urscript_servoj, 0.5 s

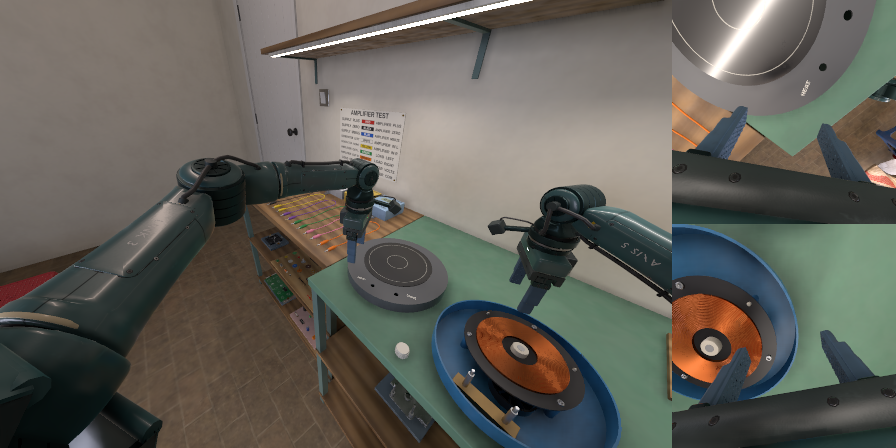R joints 80 31 -69 69 -104 102 -50, 572 -220 106, -2 -1 -100, 100 -8 -2, 80. L joints 99 20 -107 59 104 -84 -53, 593 154 109, -1 1 -100, -100 0 1, 80. Torso joints 328. Base. Camera 114 32 480, 80 30 -51, 35 -94 0
servoj([1.3954, 0.5396, -1.2118, 1.2007, -1.8090, 1.7793, -0.8753]) # right
rq_move(70) # right
servoj([1.7363, 0.3470, -1.8608, 1.0323, 1.8213, -1.4642, -0.9220]) # left
rq_move(70) # left
set_torso([0.328])
set_base([0.000, 0.000, 0.0000])

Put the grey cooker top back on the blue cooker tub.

servoj([1.4304, 0.3458, -1.2440, 1.0403, -1.8303, 1.7533, -0.9133]) # right
servoj([1.7356, 0.3476, -1.8604, 1.0317, 1.8218, -1.4640, -0.9232]) # left
set_base([0.000, 0.000, 0.0001])
